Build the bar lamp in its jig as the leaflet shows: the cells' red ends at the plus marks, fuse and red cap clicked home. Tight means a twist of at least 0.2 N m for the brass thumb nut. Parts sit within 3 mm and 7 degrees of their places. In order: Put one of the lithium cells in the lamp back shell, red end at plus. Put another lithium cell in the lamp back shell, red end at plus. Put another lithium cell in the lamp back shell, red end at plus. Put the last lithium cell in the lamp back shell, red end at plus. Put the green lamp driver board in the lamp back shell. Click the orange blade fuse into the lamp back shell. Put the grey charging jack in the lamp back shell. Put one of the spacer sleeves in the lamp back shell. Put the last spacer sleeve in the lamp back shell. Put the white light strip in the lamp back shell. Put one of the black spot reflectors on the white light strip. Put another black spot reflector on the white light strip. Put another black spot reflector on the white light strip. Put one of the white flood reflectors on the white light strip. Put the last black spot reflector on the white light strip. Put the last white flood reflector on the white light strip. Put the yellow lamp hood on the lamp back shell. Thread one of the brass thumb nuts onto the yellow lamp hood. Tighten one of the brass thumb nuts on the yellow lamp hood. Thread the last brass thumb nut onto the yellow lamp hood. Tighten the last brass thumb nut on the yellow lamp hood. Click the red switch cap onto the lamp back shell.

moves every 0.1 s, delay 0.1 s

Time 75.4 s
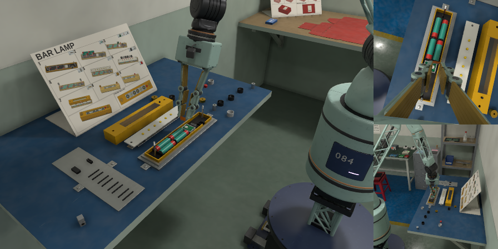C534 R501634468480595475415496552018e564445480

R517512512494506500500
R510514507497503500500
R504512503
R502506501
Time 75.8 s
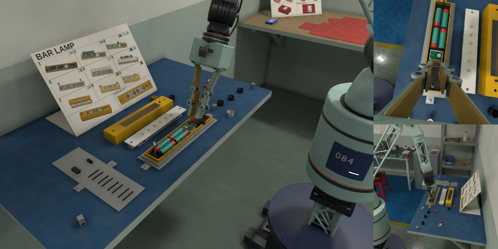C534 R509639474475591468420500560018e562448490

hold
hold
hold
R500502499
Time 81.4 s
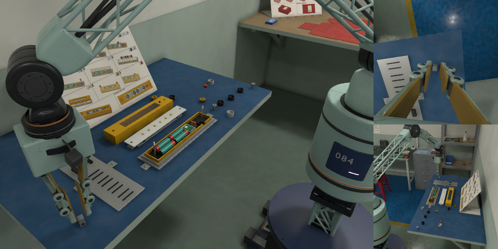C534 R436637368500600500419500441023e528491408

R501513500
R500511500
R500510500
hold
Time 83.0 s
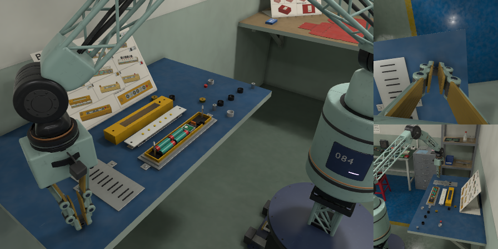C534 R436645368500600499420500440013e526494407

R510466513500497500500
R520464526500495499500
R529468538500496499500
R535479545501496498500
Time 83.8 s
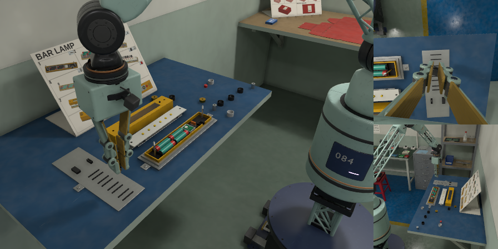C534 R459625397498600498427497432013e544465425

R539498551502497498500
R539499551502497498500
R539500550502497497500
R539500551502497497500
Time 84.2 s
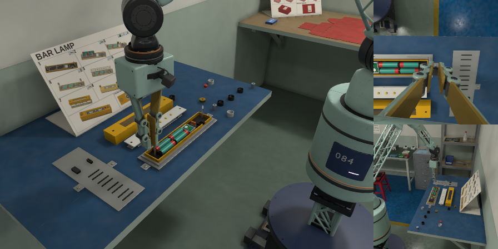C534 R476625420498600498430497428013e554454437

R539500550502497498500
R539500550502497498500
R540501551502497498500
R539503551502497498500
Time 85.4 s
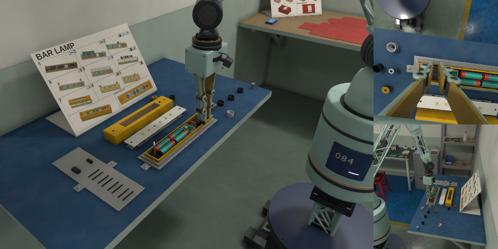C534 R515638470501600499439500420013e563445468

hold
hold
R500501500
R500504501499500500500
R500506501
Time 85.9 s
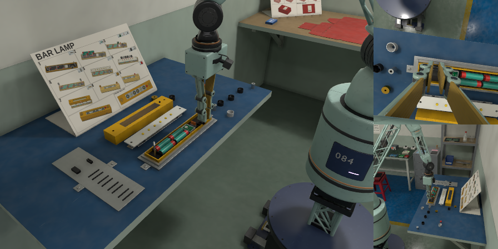C534 R515639470501600500439500420013e562446467

R500506500
R500504500500500501500
R500504500
R499504500
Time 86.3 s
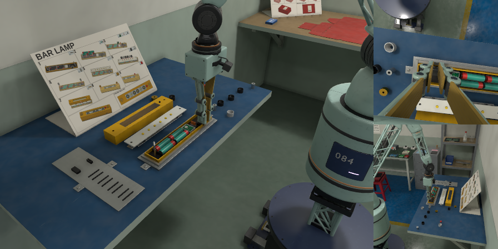C534 R515641470500600499439500420013e560447468

R499504500
hold
hold
hold
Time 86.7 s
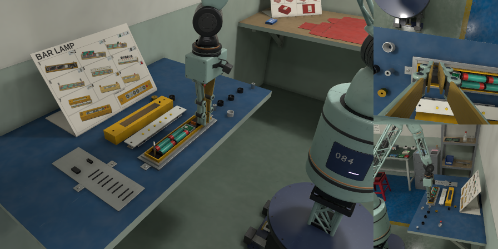C534 R515642470500600499440499420013e558448468

R500501500500500500517
hold
hold
hold
hold
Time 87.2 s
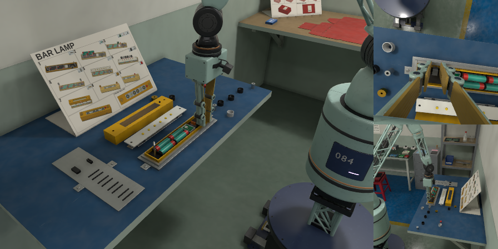C534 R515643470500600499440499420024e558448468

hold
R500494501
R500482501
R500470500500501500500
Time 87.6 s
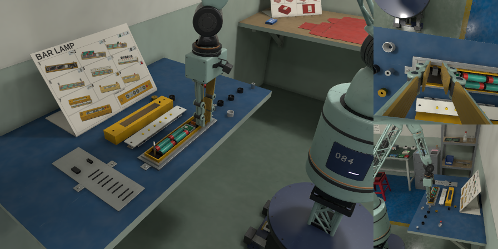C534 R515642471500600499440499420030e559447468

R500462500500504500500
R504467510500513499500
R511482526500525499500
R516498541500532499500
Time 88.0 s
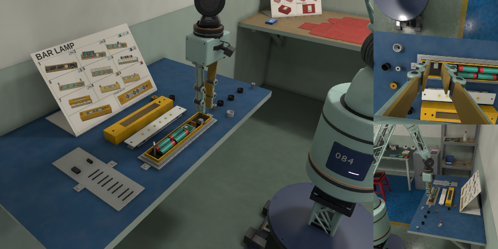C534 R516627472499600499432499426030e573439468

R521507552500532499500
R521514552501530499500
R517519544502529499500
R512521530502523499500
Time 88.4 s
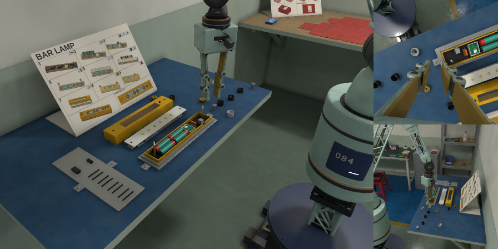C534 R524629492499600498406499465030e575439481

R507520516502511499500
R503514506
R502506502
hold
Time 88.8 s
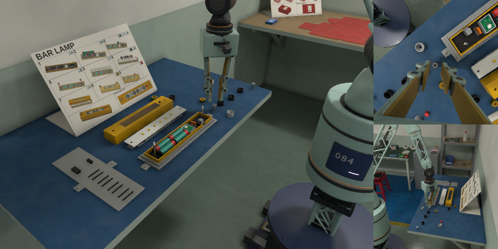C534 R527637501500600498401500486030e570443488

R500500500
hold
R500504500501500500500
R499509499
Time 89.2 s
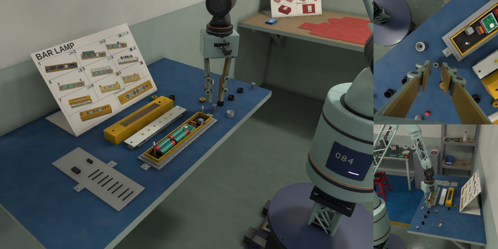C534 R527637501500600499401500485030e570443488

R499512499501500500500
R500512500
R500512500
R500511500
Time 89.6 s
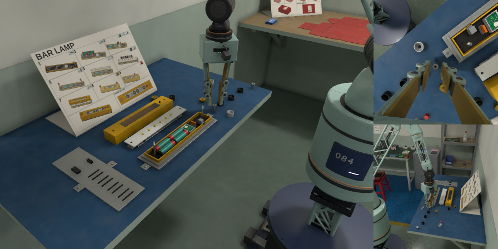C534 R527642501500600501401500486030e565446489

R500507500
R500503500
hold
hold
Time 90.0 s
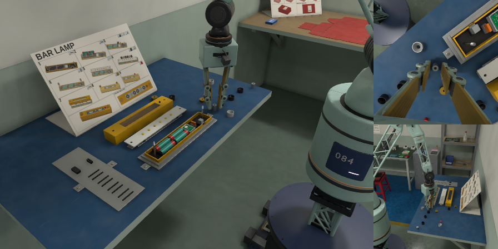C534 R527645501500600501401500486030e562448489

R500500500500500500477
hold
hold
hold
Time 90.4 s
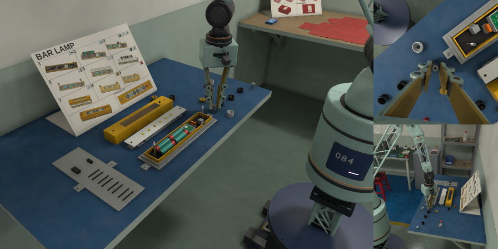C534 R527645501500600501401500486015e562448489

hold
hold
R500495500
R500487500
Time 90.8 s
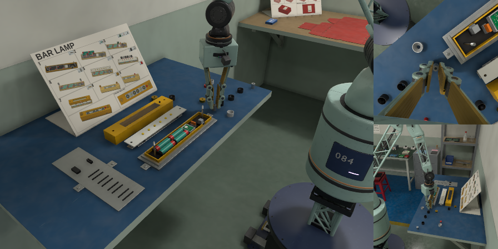C534 R527645501500600501401500486015e562448489

R498476496
R493466490
R487465480
R480471469
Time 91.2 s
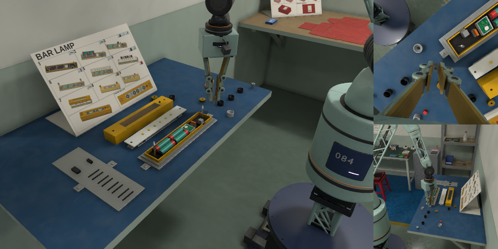C534 R525633498499600501401499486015e571442485

R477480464499501499500
R479487467
R485495476
R491504485
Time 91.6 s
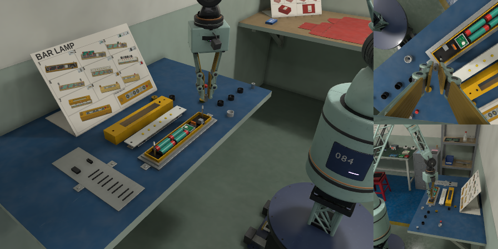C534 R517625485501600502401501487015e575438474

R495507493
R498504498498500501500
hold
hold
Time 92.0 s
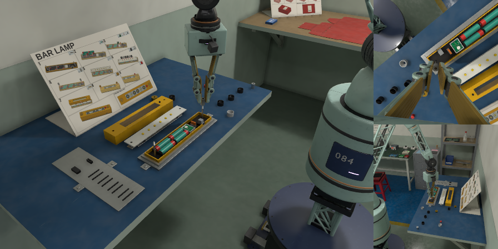C534 R514626481500600500401500487014e572439472

hold
R500501499
R499503499
R499505499
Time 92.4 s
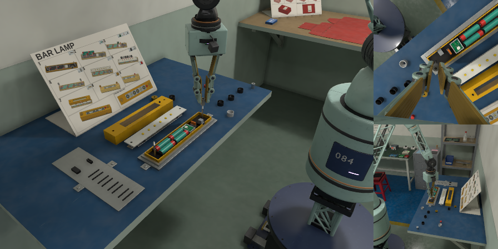C534 R515627481500600500401500487014e573439473

R499506500
R500504500
R500499500
hold
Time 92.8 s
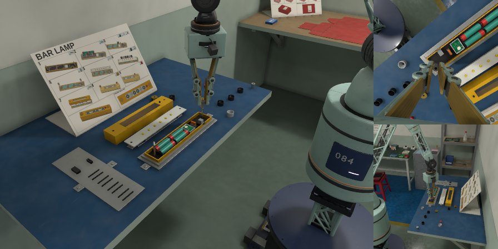C534 R514629481500600500401500487014e571441473

hold
hold
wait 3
R500501500
R500502500
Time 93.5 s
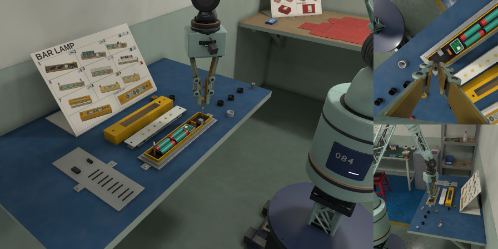C534 R514628481500600500401500487014e571440473

R500502500
hold
hold
R500508500
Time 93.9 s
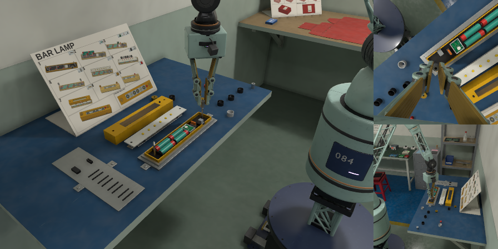C534 R514629481500600500401500487014e571440473

R500517500
R500523500
R500522500
R499520500
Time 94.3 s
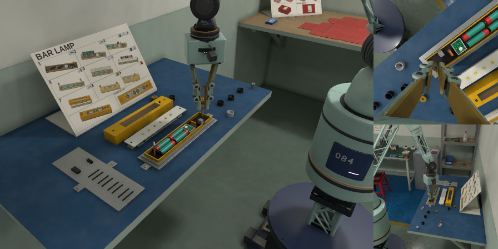C534 R514635481501600500401501487014e565444474

R500517500
R500510500
hold
hold
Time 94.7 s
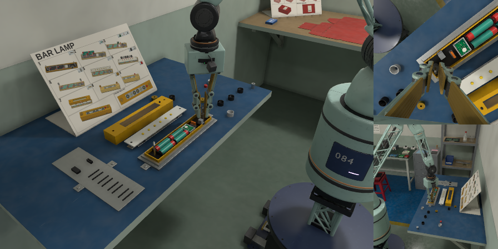C534 R514642481500600500401500486014e559448475

hold
R500500500500500500515
hold
hold
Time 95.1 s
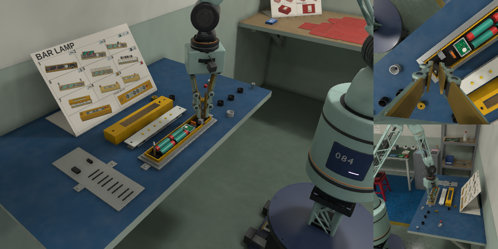C534 R514642481500600500401500487014e559448475

hold
hold
hold
R500498500
R500487500
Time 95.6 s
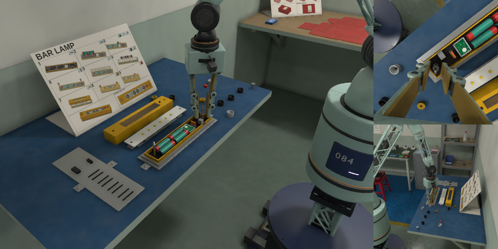C534 R514642481500600500401500487030e559448475

R500475500
R502464501500504500500
R506463506500508499500
R520475523500514499500
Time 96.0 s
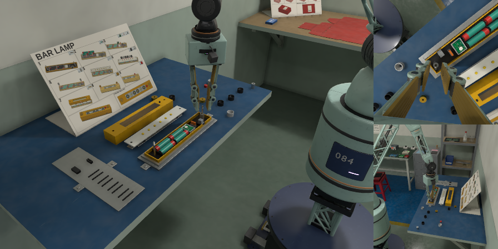C534 R514632481499600500401499489030e568442473

R534492539500519499500
R542502547500518500500
R545505548500514499500
R544507548501512499500
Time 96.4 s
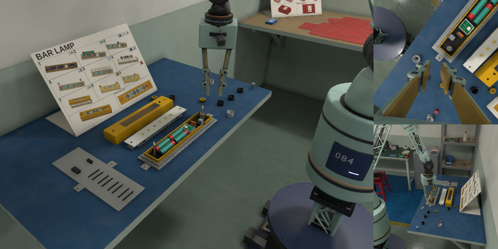C534 R527626495499600499401499513030e580436481

R542508547502510498500
R543508545502509498500
R542508545502509498500
R541508544502510498500
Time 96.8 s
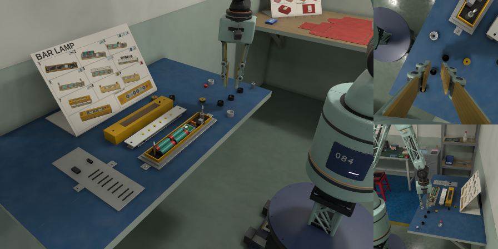C534 R544629513498600498404499526030e588436496

R540509543502511497500
R539510542503512497500
R537510540503513497500
R531510532502514497500
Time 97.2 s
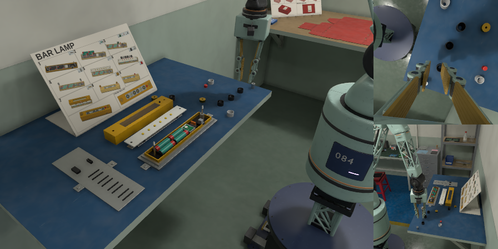C534 R563633534498600498410499544030e595437511

R521510521502513498500
R511508511503509498500
R505504504
hold
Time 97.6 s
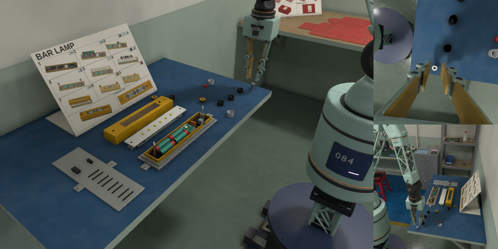C534 R572637545498600498419499559030e598439520

hold
hold
R501506501500501499500
R502512502
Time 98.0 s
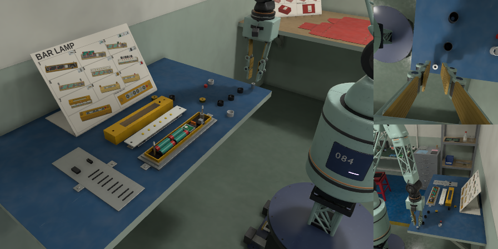C534 R573637545499600500420500559030e597439520

R501514502500500499500
R501512500
R500511500501500500500
R500509500
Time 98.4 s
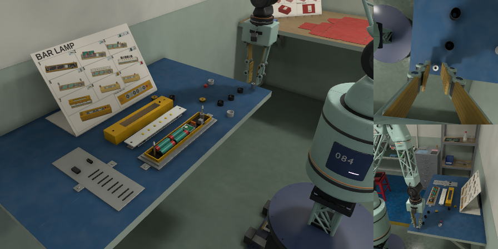C534 R573642545501600500420501560030e592443524

R500505500
hold
R500500500
hold
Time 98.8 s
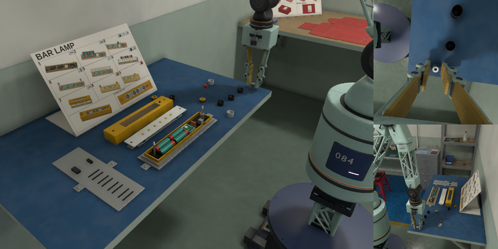C534 R573645545501600500420500560030e590445526

R500500500500500500478
hold
hold
hold
hold
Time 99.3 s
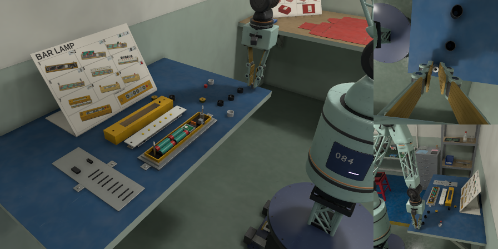C534 R573645545501600500420500560017e590445526

hold
R499499499
R495492494
R490485487
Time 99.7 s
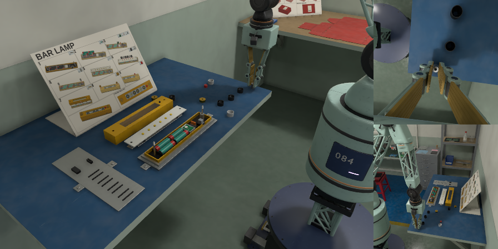C534 R573644545501600500420500560014e590445526

R479482475
R468484463
R463486456
R463488455
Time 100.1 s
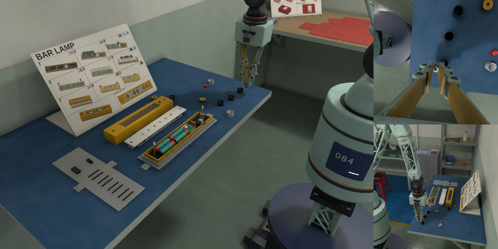C534 R562637532502600502420500560014e589440512

R463489454
R462489454
R461489453
R460490451
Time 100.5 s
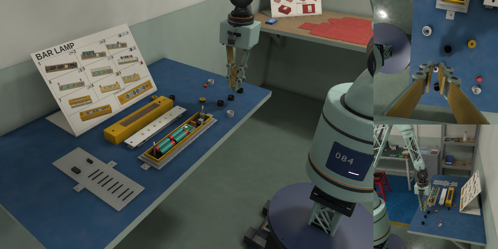C534 R545631513502600503420499560014e583437494

R459489451
R460489450
R460489451
R459489451496500502500
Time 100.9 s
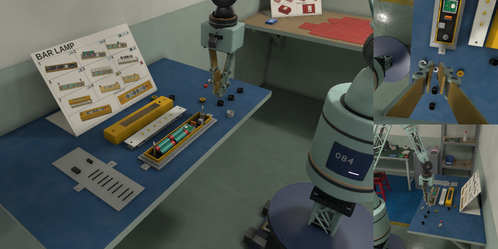C534 R528626491502600503420499560014e579437479

R459489451
R459490451
R459490451
R458490451
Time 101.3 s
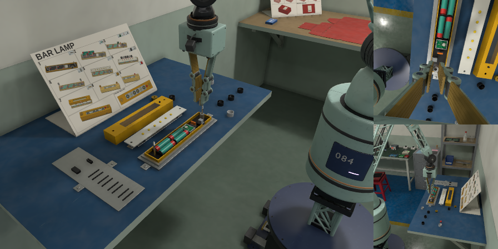C534 R510621470501600503420500560014e574438466

R458490451
R459492451
R459495451
R458499451
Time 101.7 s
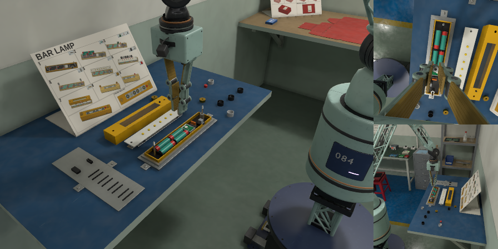C534 R492617449501600502420500560014e568442455

R461507455
R467516462
R477521474
R489522487
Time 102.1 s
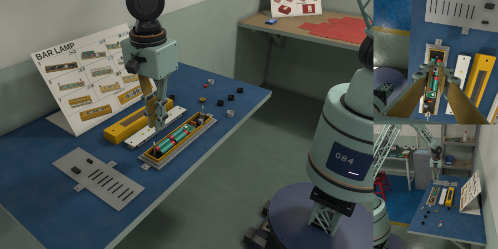C534 R476621431502600502420501560014e557450444

R497515496
R499507500
R501501501499501501500
R500500501
